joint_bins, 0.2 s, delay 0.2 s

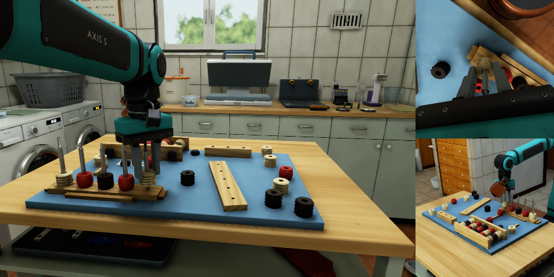R joints 7 -16 115 0 81 -49, 491 -56 959, 0 0 -100, -67 74 0, 31. Camera -37 -218 1180, 96 6 -26, 6 -100 0

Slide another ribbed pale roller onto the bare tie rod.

128 128 128 128 128 128 116
